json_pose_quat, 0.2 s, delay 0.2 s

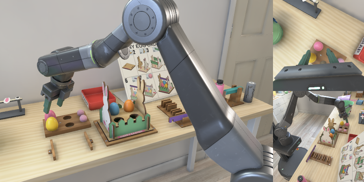R 661 382 869, 35 26 -90, 59 -81 0, 56. Base. Camera -161 417 1269, 83 -39 -40, -43 -90 1
{"arm": {"position": [0.661, 0.382, 0.869], "rotation": [0.072, -0.926, -0.304, -0.214], "gripper": 0.056}, "base": [0.000, 0.000, 0.000]}

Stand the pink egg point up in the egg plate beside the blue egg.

{"arm": {"position": [0.676, 0.392, 0.833], "rotation": [0.071, -0.926, -0.304, -0.213]}}
